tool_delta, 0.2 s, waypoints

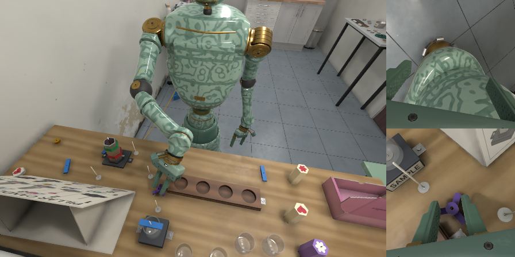R -113 648 304, -40 77 -50, -78 0 63, 32. L 355 1049 843, -25 90 -35, -78 -40 -48, 110. Base. Camera 1522, 2 72 69, 100 -3 0

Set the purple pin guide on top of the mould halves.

R497500504 L500500500 B500500500
